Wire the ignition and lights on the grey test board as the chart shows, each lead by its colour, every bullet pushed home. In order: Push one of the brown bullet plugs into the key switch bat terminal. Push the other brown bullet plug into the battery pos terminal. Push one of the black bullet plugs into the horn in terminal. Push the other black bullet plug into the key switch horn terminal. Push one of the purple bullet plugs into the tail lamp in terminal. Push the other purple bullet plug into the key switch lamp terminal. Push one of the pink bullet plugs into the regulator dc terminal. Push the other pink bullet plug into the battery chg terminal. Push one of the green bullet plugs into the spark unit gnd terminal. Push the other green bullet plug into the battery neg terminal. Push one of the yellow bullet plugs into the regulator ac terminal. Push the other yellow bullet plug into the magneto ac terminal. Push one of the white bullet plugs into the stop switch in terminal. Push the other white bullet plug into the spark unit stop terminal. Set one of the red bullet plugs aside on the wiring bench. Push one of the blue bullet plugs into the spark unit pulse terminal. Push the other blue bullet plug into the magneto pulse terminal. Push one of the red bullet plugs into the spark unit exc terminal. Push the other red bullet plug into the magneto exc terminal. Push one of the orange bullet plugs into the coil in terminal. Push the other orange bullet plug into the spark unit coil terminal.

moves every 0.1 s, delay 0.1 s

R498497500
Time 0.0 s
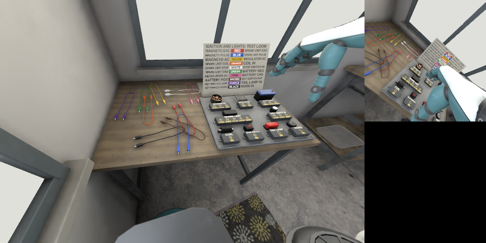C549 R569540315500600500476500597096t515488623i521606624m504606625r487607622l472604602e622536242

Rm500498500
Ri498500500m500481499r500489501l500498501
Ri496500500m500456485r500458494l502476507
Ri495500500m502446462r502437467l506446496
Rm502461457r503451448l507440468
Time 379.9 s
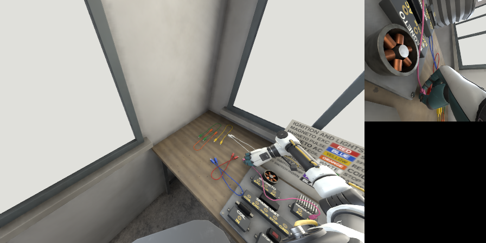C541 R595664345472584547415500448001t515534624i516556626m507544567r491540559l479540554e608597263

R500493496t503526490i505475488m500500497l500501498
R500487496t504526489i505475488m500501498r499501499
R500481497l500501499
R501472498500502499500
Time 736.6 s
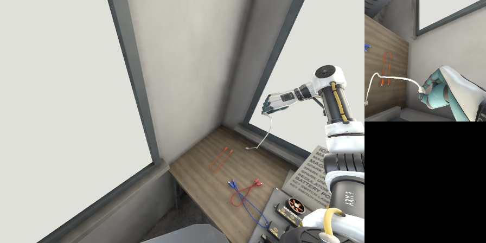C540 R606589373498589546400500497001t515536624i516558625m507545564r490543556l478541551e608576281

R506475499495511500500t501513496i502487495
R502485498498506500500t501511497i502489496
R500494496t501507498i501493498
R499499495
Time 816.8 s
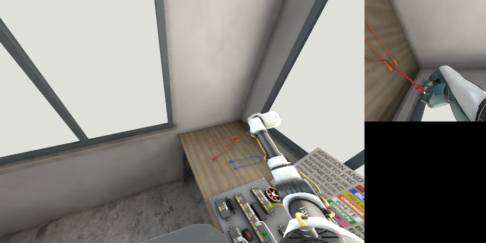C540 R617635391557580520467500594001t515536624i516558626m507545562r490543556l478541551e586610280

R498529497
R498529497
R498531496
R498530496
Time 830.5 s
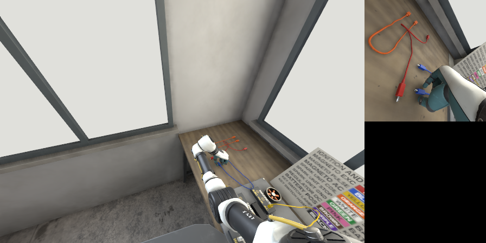C540 R560683358504597475598500518013t515527624i515567625m507543565r490541560l478541553e533629283

R499498498i500499500m500500507r500500502
R499494498500500500500i500497501r500500502
R499487498r500500502l500500502
R499478499t500501500m499501502r500500502
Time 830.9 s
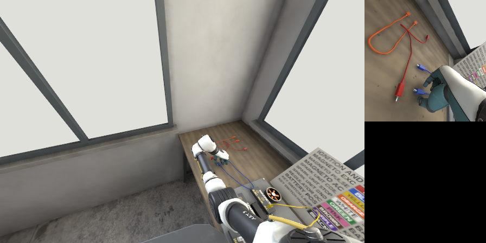C540 R560682358504597475598501518015t515526624i515568625m507543573r490541563l479539558e533629282

R498469501501498501500r500500502
R496459504502494502500i500499500m500500501r500500502
R493452507503489504500
R490448511504483506500r500499501
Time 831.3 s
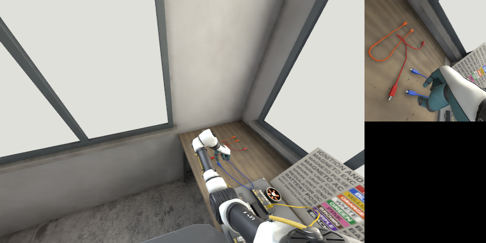C540 R559669359503597477597502523013t515527624i515567625m506543574r490541565l478539559e533629282

R487449515505477509500
R485452517504470510500
R486457517503466510500
R488463515501463508500
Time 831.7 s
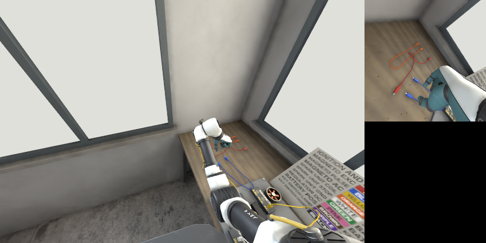C540 R554649366498598483584511554013t515527624i515567625m507543574r490540566l478539559e535628283

R490470512499462506500
R490475509498460504500
R492480506497459502500
R493485503497459499500
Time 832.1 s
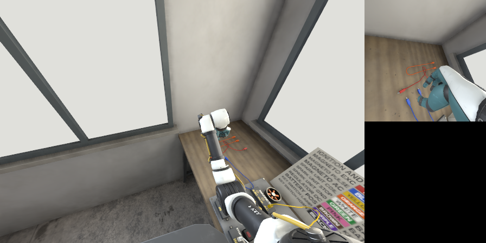C540 R551638371500598481544517588013t515527624i515567625m507543574r490540566l478539559e540626287

R494488501498460498500
R495491499499459497500
R497493497500458496500
R498497495501459495500
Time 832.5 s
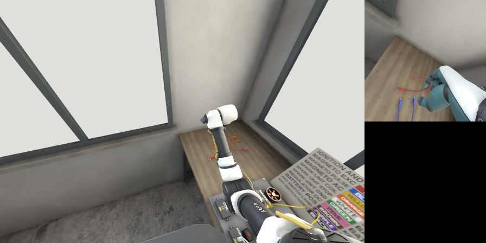C540 R550633372514597482492520598013t515527624i515567625m507543574r490540566l478539559e546624289

R499499493503459494500
R500503491504459494500
R501506490506459494500
R503508488507459495500
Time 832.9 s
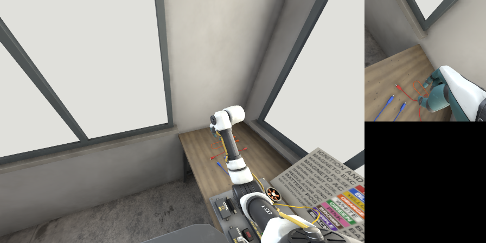C540 R550633370529596498442519580013t515527624i515567625m507543574r490540566l478539559e555624286

R504510486509459496500
R506513485510460497500
R508516484511461499500
R510518483512463501500
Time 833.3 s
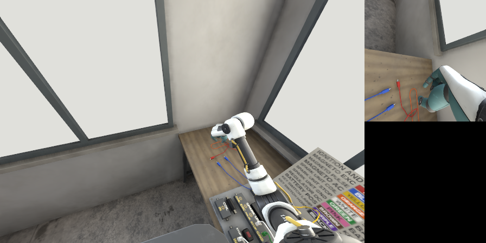C540 R552637366528592526410516539013t515527624i515567625m507543574r490540566l478539559e572623277

R511520482512464502500
R512522481512467504500
R512524482512471505500
R513525482511475506500
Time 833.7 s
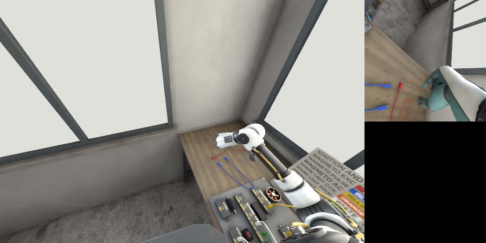C540 R555645360506587550401510495013t515527624i515567625m507543574r490540566l478539559e595611265

R514525482510479507500
R513524483509481507500
R512521485508485507500
R509518486507488506500
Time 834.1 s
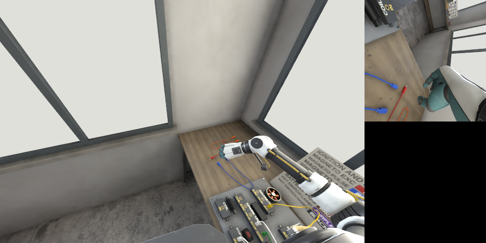C540 R560654355484579559405504468013t515527624i515567625m507543574r490540566l478539559e606598259

R507514489505491505500
R504509491503494504500
R501505494502496502500
hold
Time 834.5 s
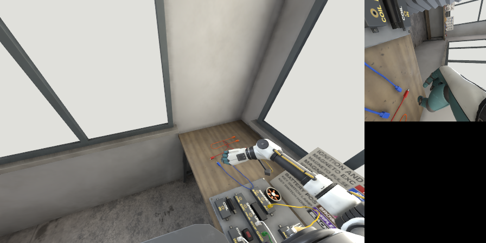C540 R562659352472573562409500458013t515527624i515567625m507543574r490540566l478539559e607597257

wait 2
R500499498
hold
R501499498
hold
R501499499
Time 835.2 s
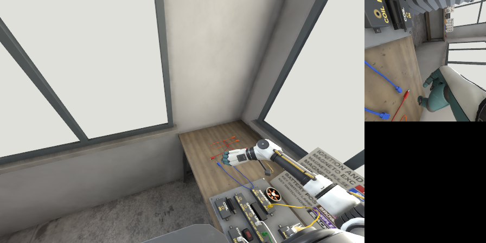C540 R562659351471573562410500457013t515527624i515567625m507543574r490540566l478539559e607598257

hold
hold
hold
R499506499
R498514501500498500500
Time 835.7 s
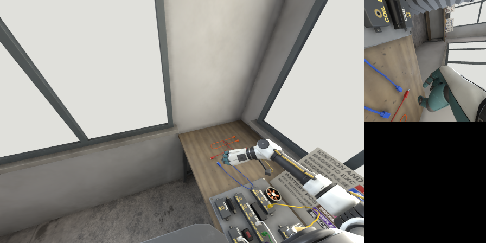C540 R562659352471573562410500457013t515527624i515567625m507543574r490540566l478539559e607598258

R496526505500497500500
R494535508500495500500
R493538508500495500500
R493535506500496499500
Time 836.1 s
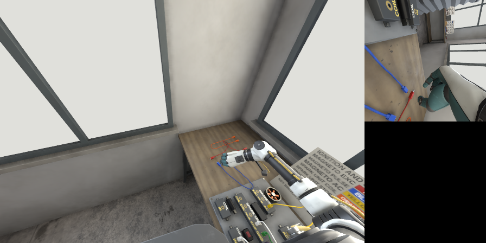C540 R561668354468573561411500454013t515527624i515567625m507543574r490540566l478539559e598609260

R495526503500498499500
R497518501
R498512500
R499511499
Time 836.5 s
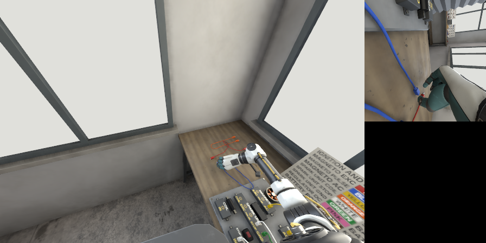C540 R559680357466573559414500450013t515527624i515567625m507543574r490540566l478539559e588618265

R499508500
R499505499
hold
hold
